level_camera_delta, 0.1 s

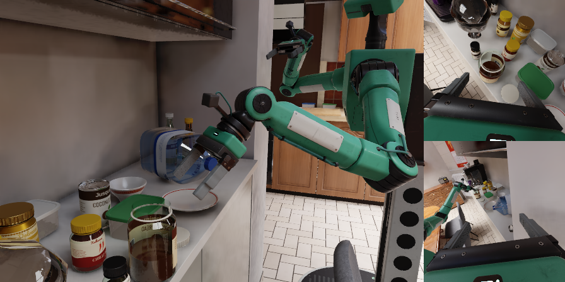R 291 -54 1419, -62 38 -68, -72 5 69, 110. L -44 222 613, -64 71 -29, -42 -1 91, 110. Camera 1316, 0 22 98, 100 0 0

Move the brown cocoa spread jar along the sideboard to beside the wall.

R500500500500500500500 L489507483500497499500
